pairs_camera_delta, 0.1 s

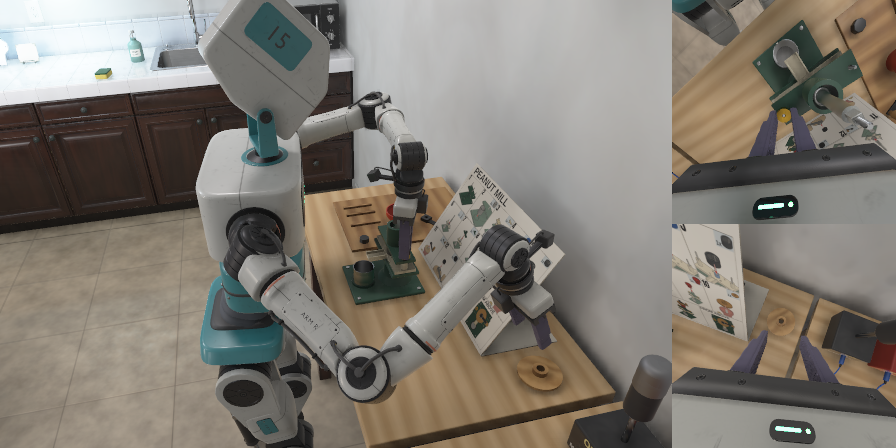R 377 204 1010, 41 64 65, 42 50 -76, 60. L 171 65 1289, 3 83 56, 27 -55 79, 25. Base. Camera 924, -3 -83 -56

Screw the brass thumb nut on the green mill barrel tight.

R: position x=+0 y=+0 z=+0 | L: position x=+1 y=+0 z=+0 rotation rx=+0.0 ry=+1.9 rz=+0.9 grip=-25 | base forward=+0 left=+0 turn_left=+0.0
